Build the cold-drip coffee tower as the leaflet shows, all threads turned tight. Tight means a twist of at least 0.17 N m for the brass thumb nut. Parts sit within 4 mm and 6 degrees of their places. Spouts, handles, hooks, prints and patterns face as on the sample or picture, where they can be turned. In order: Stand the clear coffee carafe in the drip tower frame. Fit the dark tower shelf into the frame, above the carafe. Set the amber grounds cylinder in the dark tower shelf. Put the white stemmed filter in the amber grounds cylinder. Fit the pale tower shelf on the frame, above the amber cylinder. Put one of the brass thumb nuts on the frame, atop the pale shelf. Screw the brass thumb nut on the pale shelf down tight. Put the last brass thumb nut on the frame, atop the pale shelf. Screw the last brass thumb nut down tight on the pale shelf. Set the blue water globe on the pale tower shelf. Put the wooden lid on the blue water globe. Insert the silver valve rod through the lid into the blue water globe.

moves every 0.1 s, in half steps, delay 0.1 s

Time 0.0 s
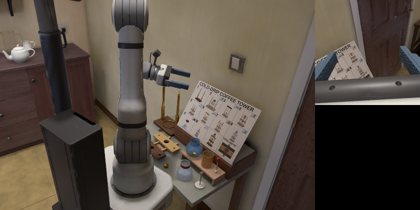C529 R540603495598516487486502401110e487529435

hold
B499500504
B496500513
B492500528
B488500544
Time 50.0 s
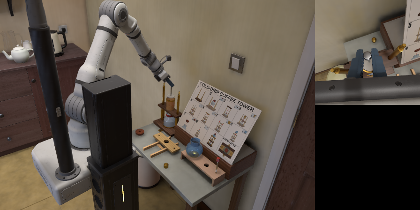C529 R528655593560576524538500407013e460544522

R500520500
R500526500
R500536500
R500546500
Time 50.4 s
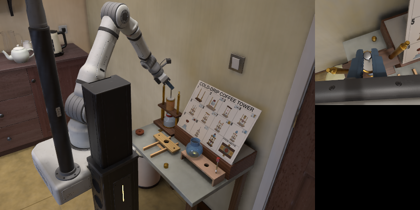C529 R529660593560576524538500407013e461546525

R500550500
R499548498
R499542498
R500528500
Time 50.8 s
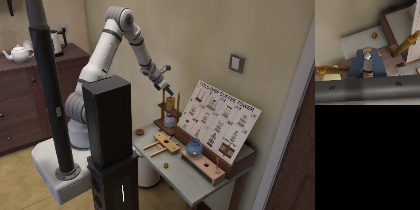C529 R528670593560576524538500407013e465551531

R500518500
hold
hold
R500500500
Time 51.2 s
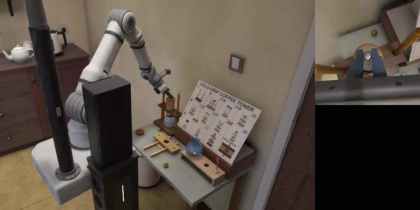C529 R528675593560576524538500407013e466553533

R500500500
R500500500500500500516
hold
hold
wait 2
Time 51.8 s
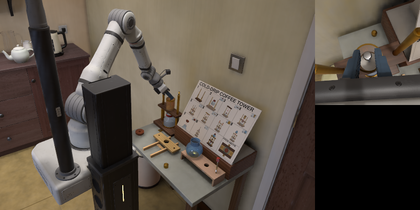C529 R528675593560576524538500407029e466554533

hold
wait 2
R497488499500500500540
R496476498500500500540
R491462494500500500540
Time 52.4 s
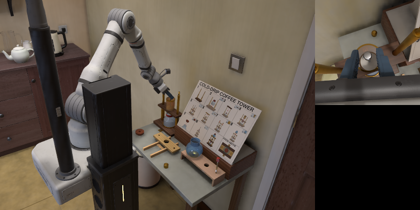C529 R528672593560576524538500407037e465552532

R487458487502504499540
R482470467502514499532
R478494443501528497500
R474520422500548496500
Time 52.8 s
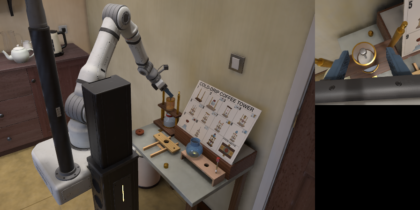C529 R525666588562576521531501405069e462548528

R472542409501564494500
R471564412499572494500
R476582421499574494500
R482596433497576495500
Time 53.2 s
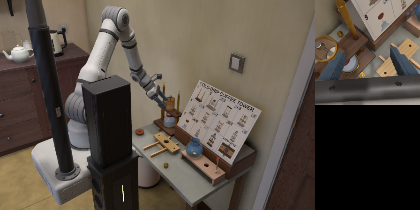C529 R519679568567573485478501403078e461554537

R484602441498576497500
R486604452497574499500
R492602460497570499500
R494594471499552498500
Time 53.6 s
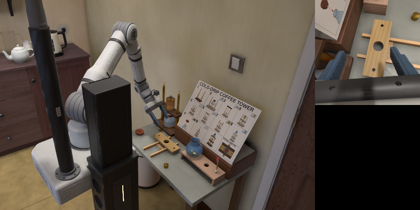C529 R516699558553571454434500425078e467569549

R496580482500530500500
R496554490500512500500
R499534498500504500500
hold
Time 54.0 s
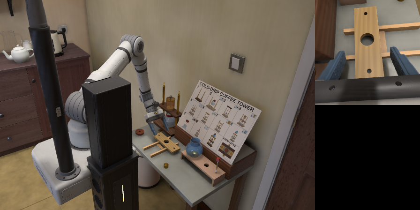C529 R515714554543571444420501440078e474586556

R500504500
hold
hold
R498506501
R498514504
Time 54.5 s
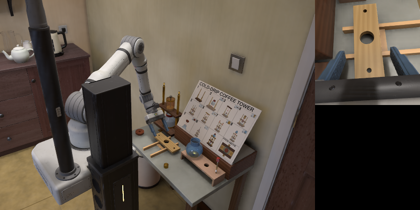C529 R515716554543571444420500440078e474588557

R498524504
R496530505
R496530505
R496526505
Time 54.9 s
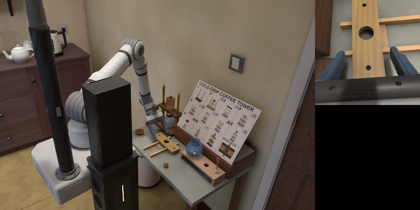C529 R515720555543571444420500440078e475592558

R498522504
R498516504
R498510501
hold
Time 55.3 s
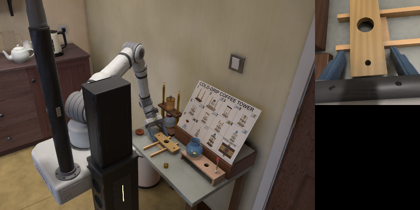C529 R514725556543571444420500440078e475596560

hold
hold
R500498500500500500474
hold
hold
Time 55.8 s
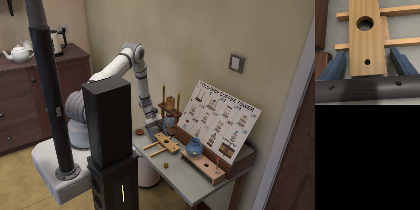C529 R514725556543571444420500440078e475596560

R500500500
hold
hold
hold
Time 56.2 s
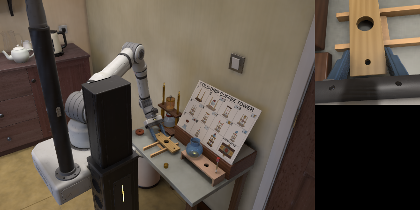C529 R514725556543571444420500440058e475596560

hold
R500494500500500500494
R500484500
R499464503
R500444507
R497424518
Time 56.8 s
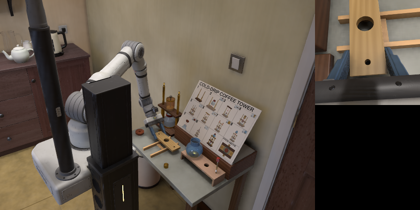C529 R514722556543571444420500440058e474593559

R495410527
R493402535
R494402539
R496402543
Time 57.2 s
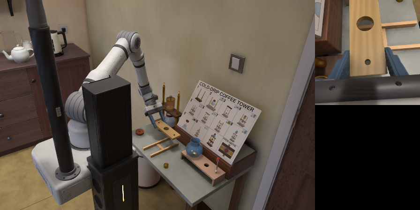C529 R513703562543571444420501440058e469579554

R496402543
R496402543
R498402542
R500404545
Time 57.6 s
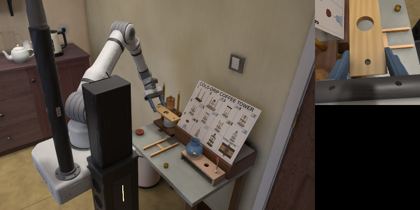C529 R512679572543571444420501440058e463566548

R505406549
R510412557
R516422568
R520438577
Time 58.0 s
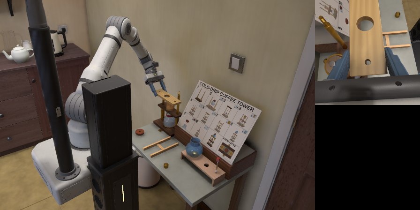C529 R513661582543571444420501440058e460563546

R525456581
R525478574
R520498558
R513514536
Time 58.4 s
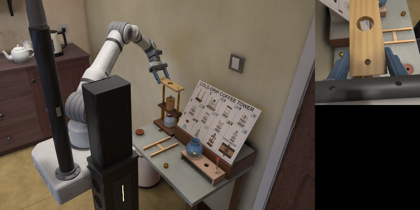C529 R518651598542571443420500440058e462571552

R506522517
R503518505
R500508500
hold
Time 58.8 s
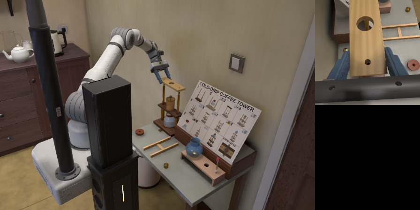C529 R520655603543571444420501440058e463578556

hold
hold
R500502500
R500504500
R502508499
